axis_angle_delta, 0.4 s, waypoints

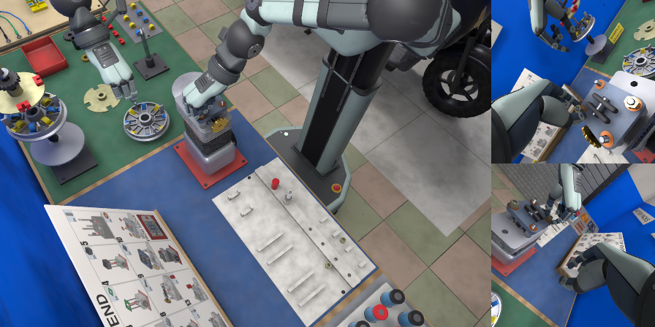R 614 -76 294, -1 0 -100, -1 100 0, 11, tips 13 23 104, 13 56 106, 5 37 63, -8 34 56. L 505 29 260, 0 0 -100, -99 17 0, 6, tips 13 -26 104, 13 -52 105, 5 -37 62, -8 -34 56. Base. Camera 723 452 880, -31 -37 -88, -80 59 4

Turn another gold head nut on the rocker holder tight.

right position: 0.0 0.0 0.0; gripper: 1.1; thumb: 0.0 0.0 0.0; index: 0.0 0.1 0.0; middle: 0.0 0.0 0.0; ring: 0.0 0.0 0.0
left position: 0.0 0.0 0.0; gripper: 0.0; thumb: 0.1 -1.1 -0.3; index: 0.2 1.1 -0.4; middle: 0.0 0.0 -0.3; ring: 0.0 0.0 -0.2
base: 0.0 0.0 0.0
